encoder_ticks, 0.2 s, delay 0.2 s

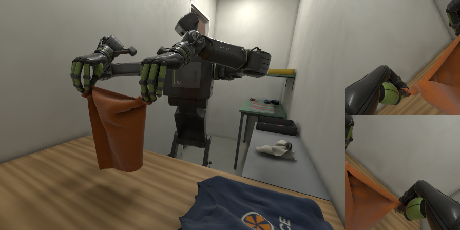R joints 82 40 -66 94 40 -73 52, 649 -194 340, 34 -1 -94, 94 -1 34, 0, tips 13 40 124, 22 49 125, 3 50 126, -13 47 122, -28 49 109. L joints 94 23 -84 73 60 -49 38, 692 40 339, 32 -13 -94, -87 36 -35, 0, tips 13 -42 124, 22 -48 125, 5 -50 127, -12 -47 121, -28 -49 110. Torso joints 446. Base. Camera 1114 243 405, -93 -29 -23, -31 95 4
2977,2504,1301,3119,2506,1219,2635,0,13,40,124,22,49,125,3,50,126,-13,47,122,-28,49,109,3116,2313,1091,2879,2725,1496,2475,0,13,-42,124,22,-48,125,5,-50,127,-12,-47,121,-28,-49,110,446,0,0,2048

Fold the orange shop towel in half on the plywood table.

2946,2505,1296,3121,2487,1237,2649,0,20,75,105,18,29,115,5,38,120,-13,48,122,-28,49,109,3091,2309,1085,2874,2709,1502,2482,0,20,-77,105,18,-29,115,5,-37,120,-12,-47,121,-28,-49,110,446,0,0,2048
